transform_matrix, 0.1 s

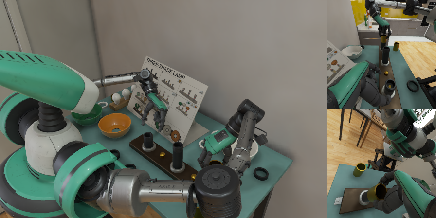R 416 -323 153, 0 0 -100, -87 50 0, 42, tips 15 17 125, 24 73 125, 6 73 125, -10 43 56, -22 42 51. L 445 19 122, -59 -16 -79, -26 97 0, 45, tips 15 -6 124, 15 -87 126, 6 -44 74, -10 -40 66, -21 -39 60. Base. Camera -140 -652 823, 57 59 -57, 71 -70 -1
right matrix: -0.500 -0.866 -0.004 0.416 -0.866 0.500 0.000 -0.323 0.002 0.004 -1.000 0.153; gripper: 0.042; thumb: 0.015 0.017 0.125; index: 0.024 0.073 0.125; middle: 0.006 0.073 0.125; ring: -0.010 0.043 0.056; little: -0.022 0.042 0.051
left matrix: -0.765 -0.258 -0.590 0.445 -0.206 0.966 -0.156 0.019 0.611 0.003 -0.792 0.122; gripper: 0.045; thumb: 0.015 -0.006 0.124; index: 0.015 -0.087 0.126; middle: 0.006 -0.044 0.074; ring: -0.010 -0.040 0.066; little: -0.021 -0.039 0.060
base: 0.000 0.000 0.000

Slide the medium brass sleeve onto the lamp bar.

right matrix: -0.500 -0.866 -0.003 0.415 -0.866 0.500 0.002 -0.323 0.000 0.004 -1.000 0.124; gripper: 0.027; thumb: 0.016 0.035 0.121; index: 0.023 0.064 0.124; middle: 0.006 0.064 0.123; little: -0.021 0.041 0.051
left thumb: 0.016 -0.006 0.124; index: 0.015 -0.088 0.126; little: -0.021 -0.040 0.059
